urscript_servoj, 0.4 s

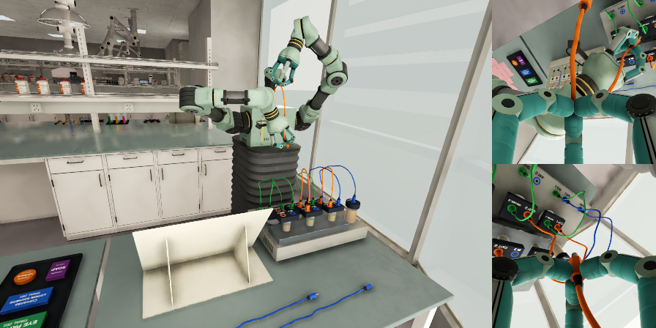R joints 122 49 -101 119 -67 72 129, 380 -88 403, -7 57 -82, -6 82 57, 8, tips 0 -10 132, 13 8 131, -9 6 132. L joints 133 1 -66 70 -93 119 144, 333 -128 645, 4 -42 -91, -7 90 -42, 0, tips 0 8 133, 7 -4 133, -7 -4 133. Torso joints 417. Base. Camera 1240 -648 658, -87 37 -33, 38 92 4
servoj([2.1299, 0.8486, -1.7664, 2.0712, -1.1768, 1.2630, 2.2506]) # right
rq_move(241) # right
set_thumb([0.000, -0.010, 0.132]) # right
set_index([0.013, 0.008, 0.131]) # right
set_middle([-0.009, 0.006, 0.132]) # right
servoj([2.3210, 0.0208, -1.1550, 1.2300, -1.6288, 2.0753, 2.5080]) # left
rq_move(254) # left
set_thumb([0.000, 0.008, 0.133]) # left
set_index([0.007, -0.004, 0.133]) # left
set_middle([-0.007, -0.004, 0.133]) # left
set_torso([0.417])
set_base([0.000, 0.000, 0.0000])

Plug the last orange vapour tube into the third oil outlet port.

servoj([2.1285, 0.8486, -1.7671, 2.0693, -1.1770, 1.2629, 2.2509]) # right
rq_move(255) # right
set_thumb([0.001, -0.003, 0.128]) # right
set_index([-0.012, -0.005, 0.105]) # right
set_middle([0.013, 0.003, 0.116]) # right
servoj([2.3200, 0.0206, -1.1560, 1.2295, -1.6292, 2.0757, 2.5076]) # left
rq_move(233) # left
set_thumb([0.000, -0.009, 0.118]) # left
set_index([-0.015, 0.008, 0.110]) # left
set_middle([0.014, 0.008, 0.111]) # left
set_base([0.000, 0.000, -0.0003])
